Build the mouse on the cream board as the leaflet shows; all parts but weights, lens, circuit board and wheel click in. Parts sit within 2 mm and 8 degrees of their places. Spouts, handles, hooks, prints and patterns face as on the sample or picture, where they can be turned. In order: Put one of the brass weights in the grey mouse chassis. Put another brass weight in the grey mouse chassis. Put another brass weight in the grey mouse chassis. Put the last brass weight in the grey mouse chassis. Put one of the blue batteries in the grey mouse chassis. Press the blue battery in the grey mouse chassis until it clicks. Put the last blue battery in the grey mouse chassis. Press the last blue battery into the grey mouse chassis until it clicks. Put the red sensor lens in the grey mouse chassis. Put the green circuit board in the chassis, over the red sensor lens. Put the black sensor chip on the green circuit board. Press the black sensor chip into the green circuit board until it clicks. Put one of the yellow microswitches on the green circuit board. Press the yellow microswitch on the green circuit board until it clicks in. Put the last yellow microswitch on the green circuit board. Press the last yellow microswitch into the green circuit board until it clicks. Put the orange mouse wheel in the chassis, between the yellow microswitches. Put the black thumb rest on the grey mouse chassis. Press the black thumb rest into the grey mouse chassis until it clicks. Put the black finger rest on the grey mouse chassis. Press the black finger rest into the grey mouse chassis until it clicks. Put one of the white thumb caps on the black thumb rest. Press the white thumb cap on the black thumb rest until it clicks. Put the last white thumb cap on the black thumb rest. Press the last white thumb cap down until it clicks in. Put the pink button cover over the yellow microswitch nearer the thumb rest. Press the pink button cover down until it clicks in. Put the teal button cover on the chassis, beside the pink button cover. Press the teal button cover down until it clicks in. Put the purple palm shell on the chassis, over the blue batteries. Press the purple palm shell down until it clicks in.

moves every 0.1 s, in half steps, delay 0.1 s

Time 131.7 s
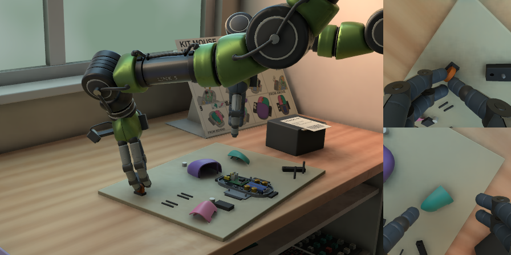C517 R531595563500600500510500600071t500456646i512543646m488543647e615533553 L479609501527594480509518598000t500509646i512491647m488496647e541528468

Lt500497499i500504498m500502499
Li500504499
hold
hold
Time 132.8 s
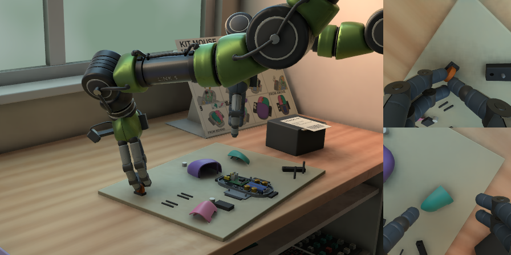C517 R531595563500600500510500600071t500456646i512543646m488543647e615533553 L479608501527594480509518598000t500509645i512492647m488497646e541528468

L510438503
L535432511
L575448523498498500500
L608472536498496498500
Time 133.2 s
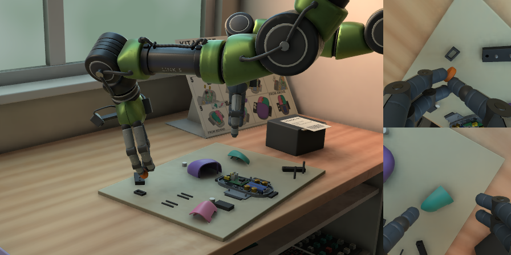C517 R531595563500600500510500600071t500456646i512543646m488543647e615533553 L482599502527594480509518598000t500509645i512492647m488497646e545530467

L627488542
L633496544500496498500
L633500544500496500500
L631500542500496500500
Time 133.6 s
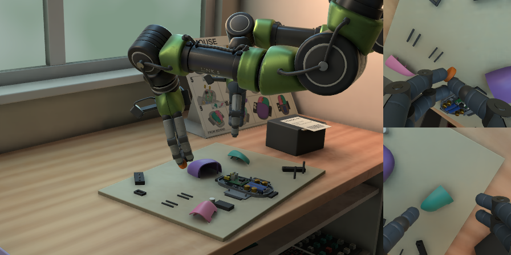C517 R531595563500600500510500600071t500456646i512543646m488543647e615533553 L503597510528594480507519598000t500509645i512492647m488497646e561538464

L626502540500496500500
L612508536502496498500
L589520528
L558522517
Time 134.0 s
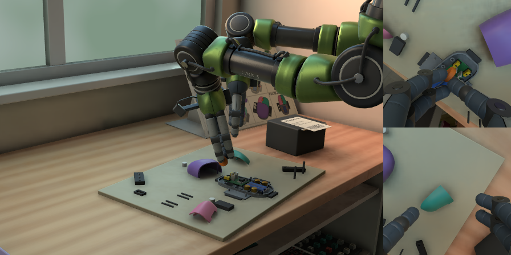C517 R531595563500600500510500600071t500456646i512543646m488543647e615533553 L524598517528594481504519598000t500509645i512492647m488497646e577541460

L529516509
L510506503
hold
hold
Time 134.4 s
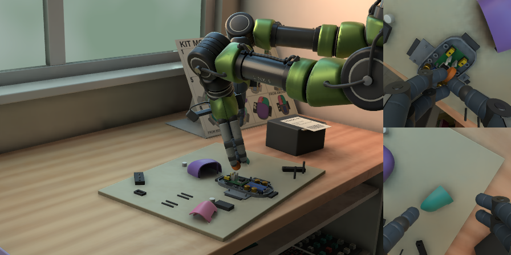C517 R531595563500600500510500600071t500456646i512543646m488543647e615533553 L529600519529594481504518598000t500509645i512492647m488497646e580542458

hold
L502502500494498505500
L500506500489498509500
L500510500
L502512500
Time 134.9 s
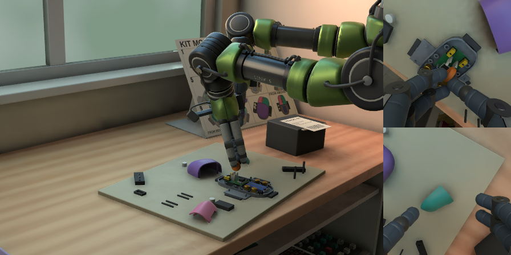C517 R531595563500600500510500600071t500456646i512543646m488543647e615533553 L529601518527594479503521598000t500509645i512492647m488497646e580542458

L502512500
L502510500
L502510500
L502510500
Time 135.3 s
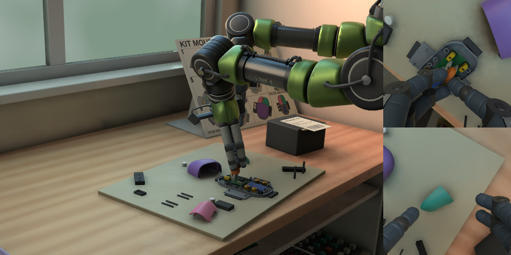C517 R531595563500600500510500600071t500456646i512543646m488543647e615533553 L529603519525594477502523597000t500509645i512492647m488497646e580542458

L502510500
L502508500
hold
hold
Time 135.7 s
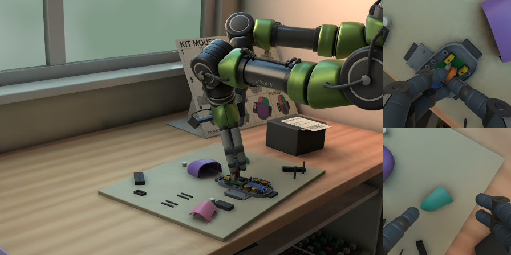C517 R531595563500600500510500600071t500456646i512543646m488543647e615533553 L529605519525594477503523597000t500509645i512492647m488497646e580542458

Li500505498
hold
hold
Lt500499500i500502499
